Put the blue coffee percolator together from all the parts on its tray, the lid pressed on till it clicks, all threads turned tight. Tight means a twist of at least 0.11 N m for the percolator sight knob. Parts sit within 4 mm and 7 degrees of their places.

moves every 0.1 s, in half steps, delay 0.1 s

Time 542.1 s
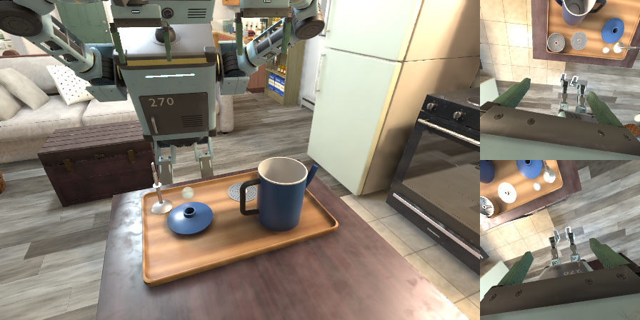C531 R438529431500600499402500480110e364498429 L517525428500600501402500480110e556506483

hold
Re505508493
Re508522482
Re513532475
Re515534475
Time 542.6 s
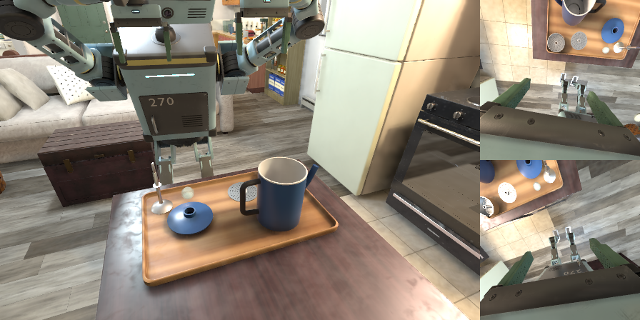C531 R437529431500600499402500480110e366503426 L517525428500600500402500480110e556506483

hold
Re509512492
hold
hold
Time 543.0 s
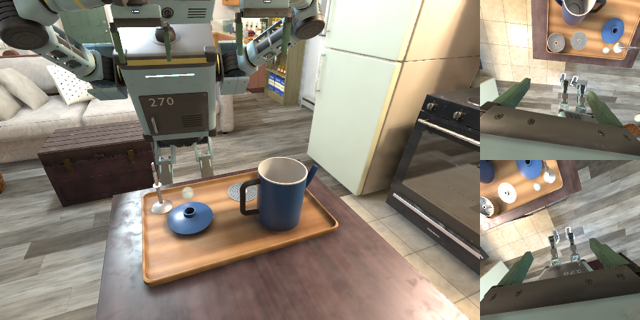C531 R437529431500600499402500480110e367506423 L517525428500600501402500480110e556506483

hold
B501502497
B506508485
B513516469
B518523456
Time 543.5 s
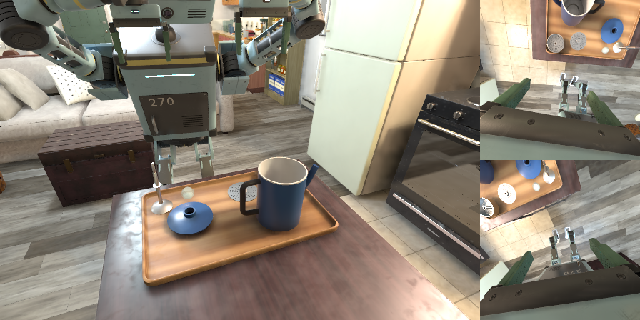C531 R436529430500600499401500483110e367506424 L515525425501600500401501483110e558506475

B521526451
B521525452
R499500501 B517521460
B510514473
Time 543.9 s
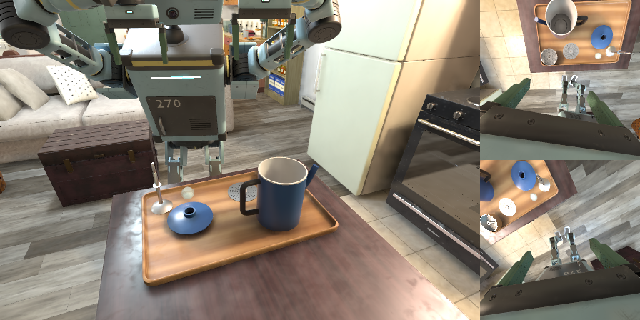C531 R437529422500600499400500497110e366506427 L514526405500600501400500498110e562506451

B504505489
hold
hold
hold
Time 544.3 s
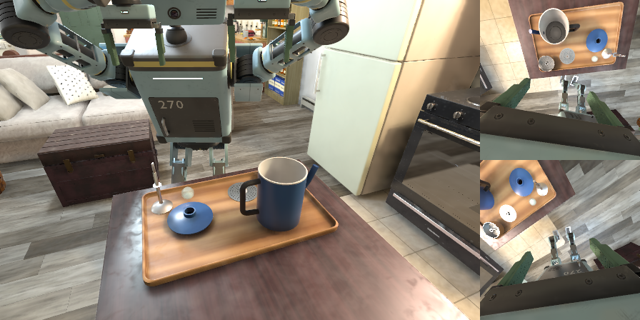C531 R436529421500600499400500501110e366506428 L513525401500600501400500501110e563506447

hold
hold
hold
hold
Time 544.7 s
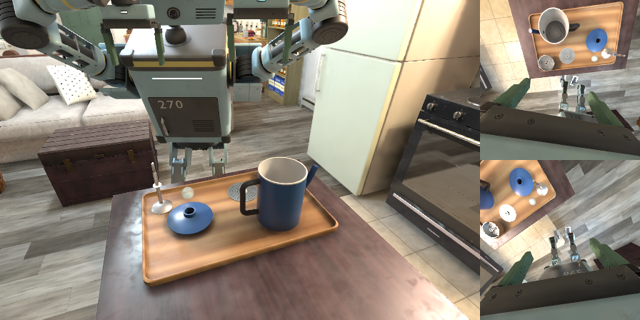C531 R436529421500600499400500500110e366506428 L512525402500600500400500501110e563506448

L475514490500500500460
L450530481500500500460
L429542472500500500460
L417548468500500500460e452500459
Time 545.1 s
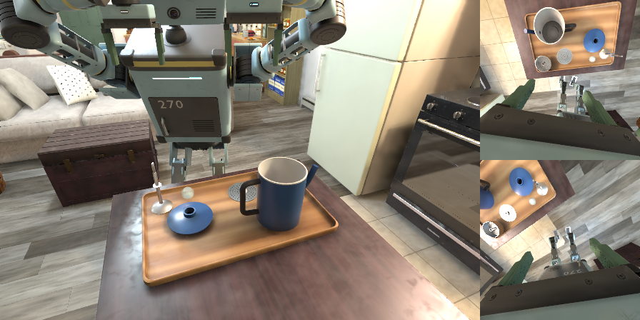C531 R436529421500600499400500500110e366506428 L505530399501600501400500501079e558506442

L411554467500500500460e445500458
L412554469500500500473e443504457
L414554467e440508457
L415556466e437512457
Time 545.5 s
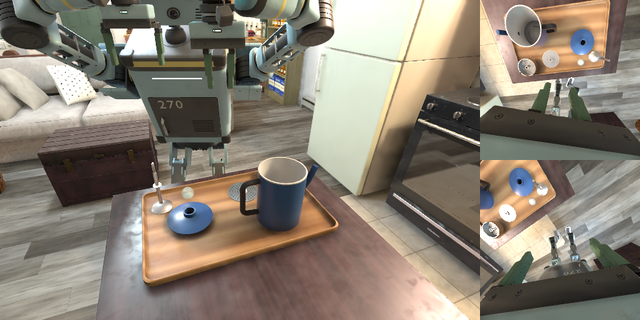C531 R436529421500600499400500500110e366506428 L488540393501600501400501501030e548507435

L417558468e437516460
L415560469e433520461
L415560469e431524465
L418562469e428526468
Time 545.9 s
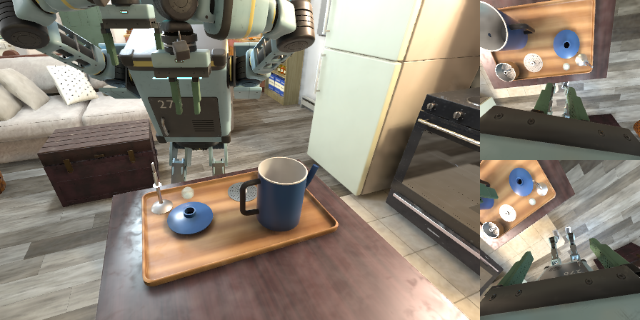C531 R436529421500600499400500500110e366506428 L470552386501600501400501501030e534510426

L422568471
L431570474
L451568482
L472562487
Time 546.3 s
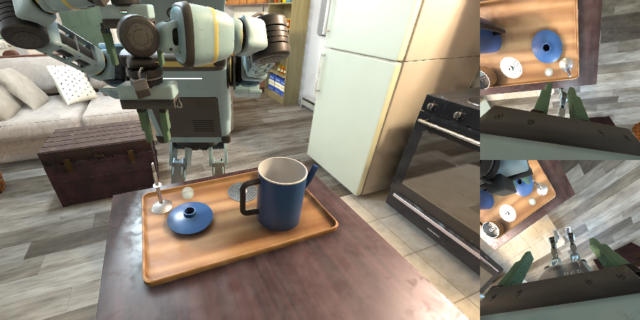C531 R436529421500600499400500500110e366506428 L453567379501600501400501501030e518517419

L490536495
L497510500
hold
hold
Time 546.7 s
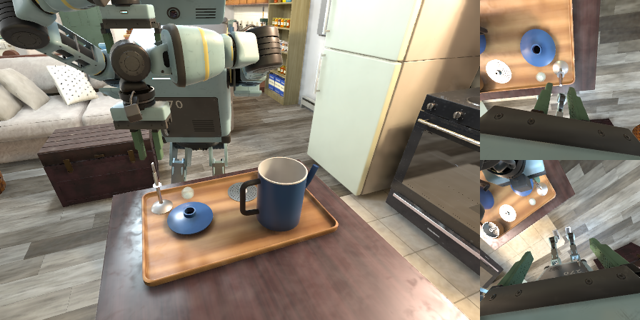C531 R436529421500600499400500500110e366506428 L449576378501600500400501501030e515521417

L500522497501500501500
L500544494
L500560497
L500562500e503520494
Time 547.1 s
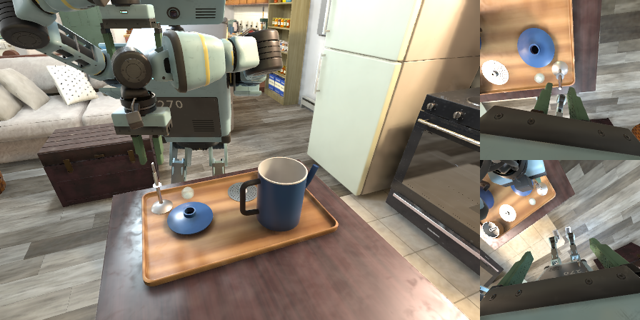C531 R436529421500600499400500500110e366506428 L449582377500600501400500501030e515525416

L500554500e500518494
L500536500
L500520500
hold
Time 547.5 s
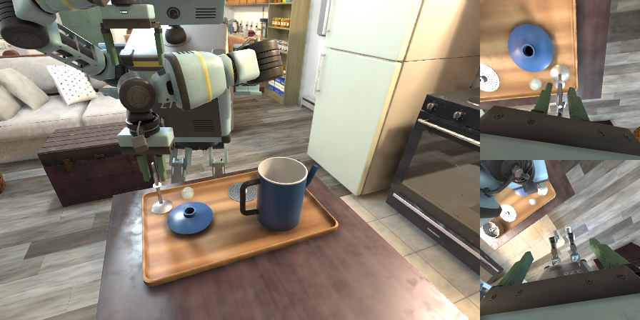C531 R436529421500600499400500500110e366506428 L449592377500600501400500501030e515529415

hold
L500498500500500500470
hold
hold
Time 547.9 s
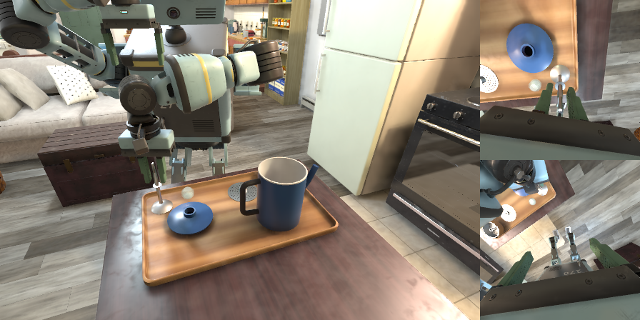C531 R436529421500600499400500500110e366506428 L449592377500600501400500501013e515529415

hold
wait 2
L500496500500498500500
L506472500500494500500
L517442498500490500500
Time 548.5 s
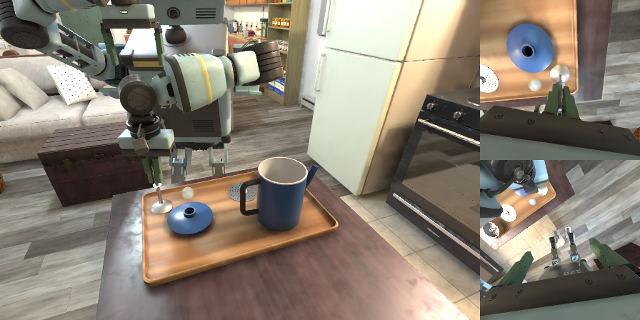C531 R436529421500600499400500500110e366506428 L449591377500600501400500500009e516527415

L541426495500484500500
L566422492500478500500
L583424490500474500500
L588430490500472500500
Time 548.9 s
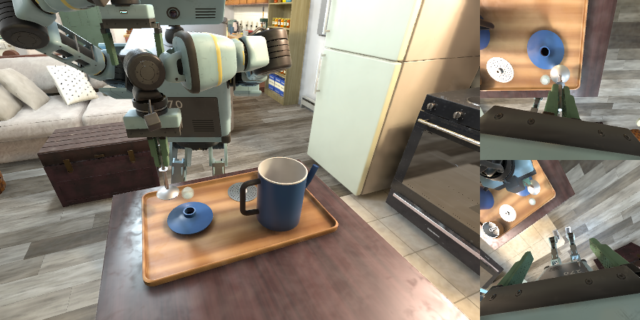C531 R436529421500600499400500500110e366506428 L460575376500600501401500486009e526520419

L591438490500472500500e561470529
L594442491500472500500e557470530
L597444491501470499500e554478530
L598448489501470499500e551484529
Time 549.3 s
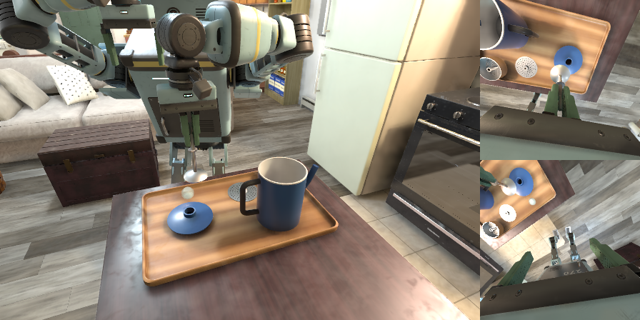C531 R436529421500600499400500500110e366506428 L478563374500600501405500468009e536515424

L601456487500470500500e550490528
L601458487500470500500e547490531
L605466488500470500500e544494528
L605474488499472499500e543498526
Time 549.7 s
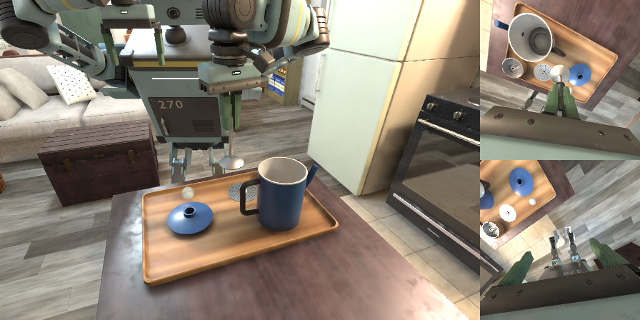C531 R436529421500600499400500500110e366506428 L502552371499600501417500444009e549512432

L603494488499474499500e541508522
L594512488501476499500e536514519
L563524492501476499500
L527524497500480500500
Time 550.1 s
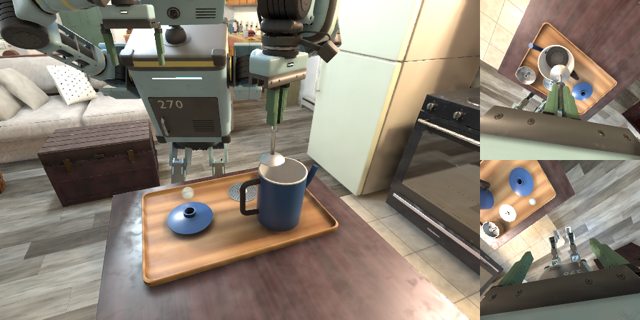C531 R436529421500600499400500500110e366506428 L524552369500600501430500429009e557514436

L507518499500488500500
hold
hold
hold
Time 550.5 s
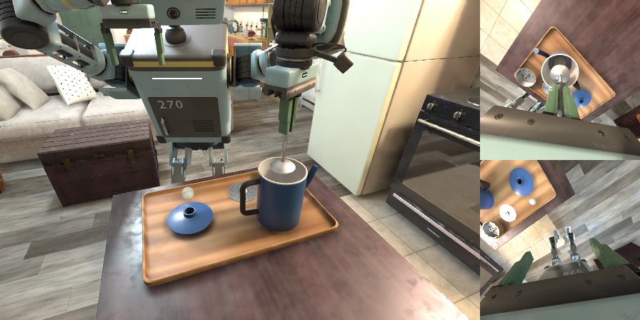C531 R436529421500600499400500500110e366506428 L526554369500600501435500424009e558515436

L500524500
L500552500
L500578500
L500590500
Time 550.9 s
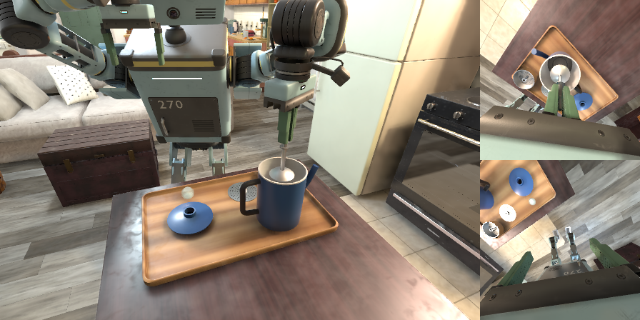C531 R436529421500600499400500500110e366506428 L526562369500600501435500424009e560518436

L500598500e517536498
L500594500e513528499
L500578500499500499500e510526499
L500560500
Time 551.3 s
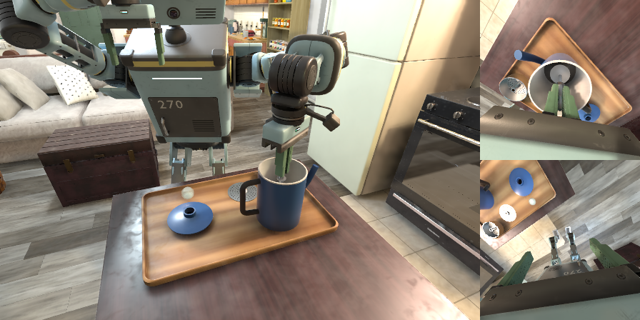C531 R436529421500600499400500500110e366506428 L526585369500600501435500424009e564527436

L500542500
L500524500
L500512500
hold
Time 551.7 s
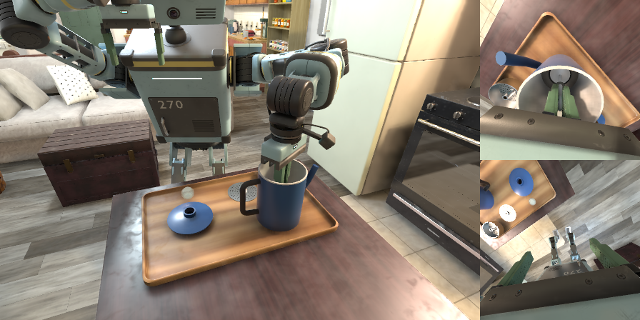C531 R436529421500600499400500500110e366506428 L526591369500600501435501424009e564530435

hold
L500500500500500500526
hold
hold
hold
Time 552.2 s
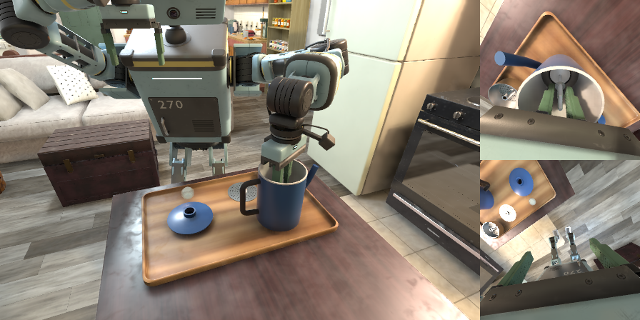C531 R436529421500600499400500500110e366506428 L526591369500600501435501424028e564530435

hold
hold
L500482500
L500454500
L498430504
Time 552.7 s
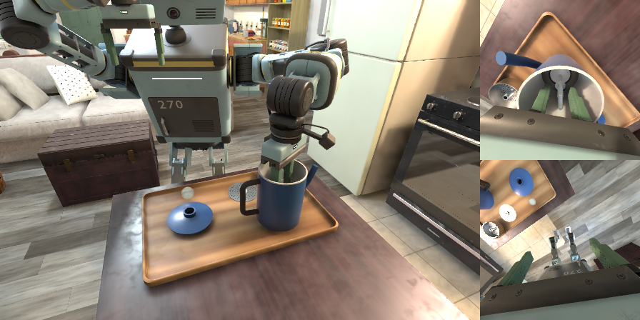C531 R436529421500600499400500500110e366506428 L526588369500600501435501424035e564528436

L499420514
L505428538e516466529
L510452574
L514482598
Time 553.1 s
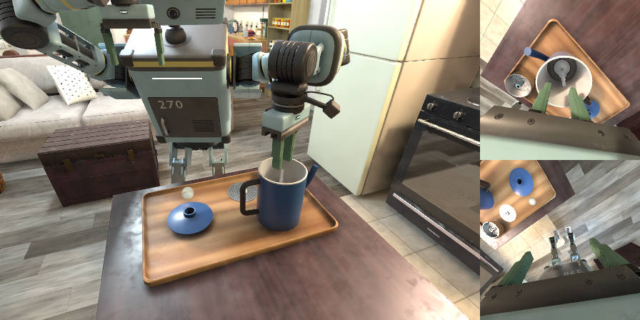C531 R435529421500600499400500500110e366506428 L526573375500600500435500424035e568522442

L515510606
L513536601500500500500
L512558591e549534561
L510576577501500499500e540538550
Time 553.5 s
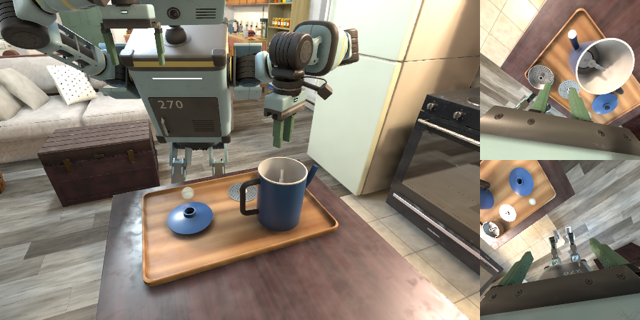C531 R436529421500600499400500500110e366506428 L529576397500600499435500424035e581528457

L507592561e528542534
L504594540e520538522
L503582519e510528508
L501558507e503516500
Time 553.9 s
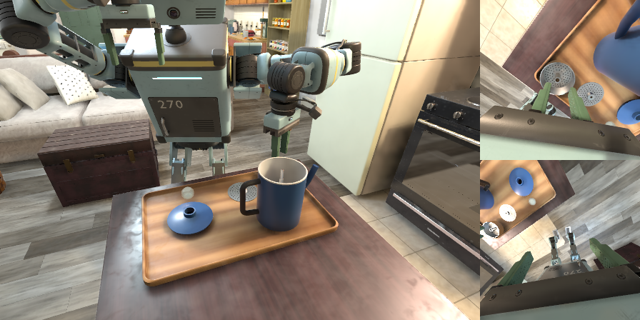C531 R436529421500600499400500500110e365506428 L531596408501600500435501424035e585536462

L499524501
hold
hold
hold
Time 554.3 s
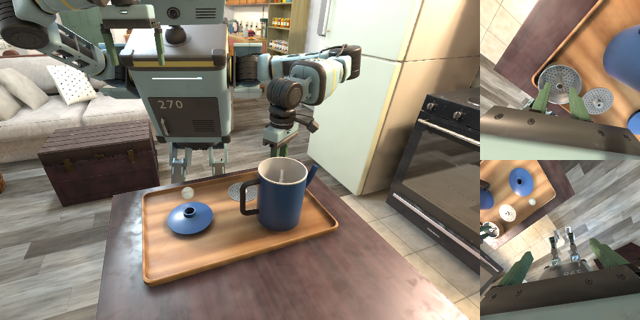C531 R436529421500600499400500500110e366506428 L530601409501600500435501424035e585536462

L501520499
L501536499
L501538501
L501530501
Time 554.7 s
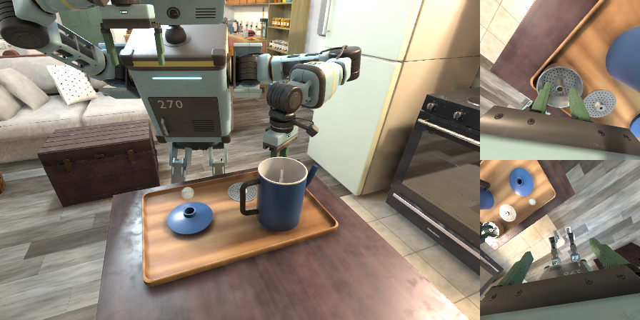C531 R436529421500600499400500500110e366506428 L531606409501600500435501424035e585538461

L500518500501500501500
hold
hold
hold
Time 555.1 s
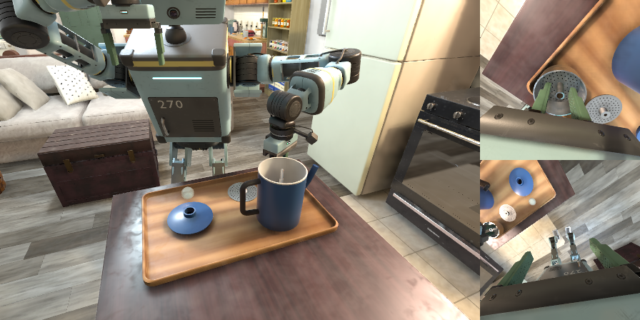C531 R436529421500600499400500500110e366506428 L531609409500600501435501424035e585539461

L500500500500500500465
hold
hold
hold
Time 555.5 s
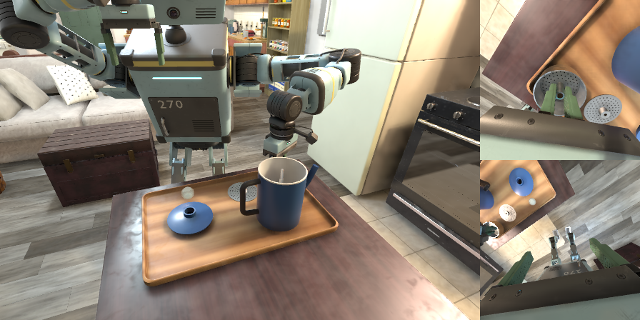C531 R436529421500600499400500500110e366506428 L531609409500600501435501424015e585539461

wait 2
L500484500500496500500
L500460500500492500500
L500432497500486500500
L499412493500478500500e498468507
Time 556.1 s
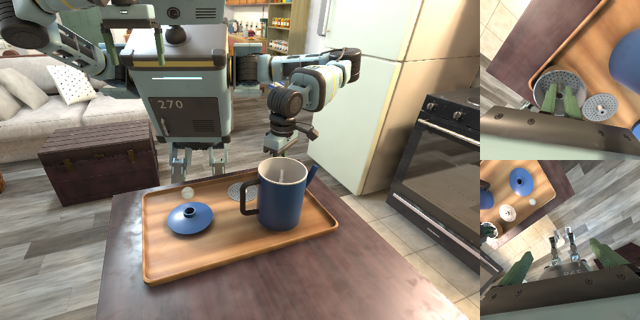C531 R436529421500600499400500500110e366506428 L531605409500600501437501422015e585538461

L498402489500472500500
L497400481500470500500
L496404471500468500500
L495408462500466500500
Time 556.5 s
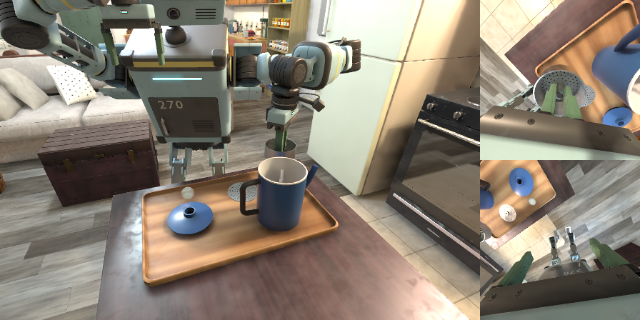C531 R436529421500600499400500500110e366506428 L530581405500600500456500410015e583529460

L491426446500466500500e466454466
L491454430500466500500e460460456
L490478415500466500500e453472445
L489494405500468500500e448482439
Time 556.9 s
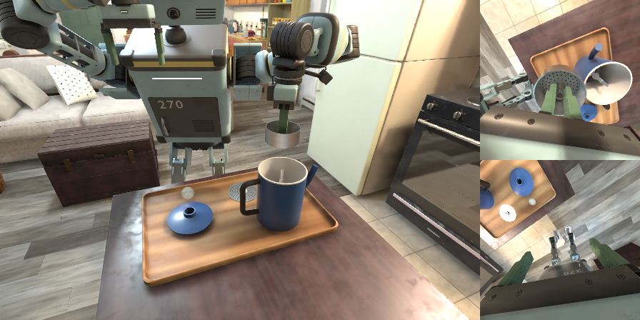C531 R436529421500600499400500500110e366506428 L529568394500600501478501402015e577522454

L488504403500468500500e442488436
L488508409499470499500e442492442
L491514430497472500500
L496520460497474500500
